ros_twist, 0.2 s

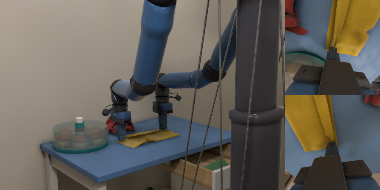R 571 -146 844, -1 -1 -100, 100 5 -1, 2. L 555 96 844, 0 -1 -100, -100 -5 0, 2. Base. Camera -984 1012 1401, 81 -55 -20, -56 -83 -3

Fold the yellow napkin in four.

right_twist: {linear: {x: -0.003, y: -0.001, z: -0.002}, angular: {x: 0.02, y: 0.00, z: -0.01}}
right_gripper: {position: 0.040}
left_twist: {linear: {x: 0.000, y: 0.001, z: -0.002}, angular: {x: -0.03, y: -0.01, z: -0.01}}
left_gripper: {position: 0.040}
cmd_vel: {linear: {x: 0.000, y: 0.000}, angular: {z: 0.00}}
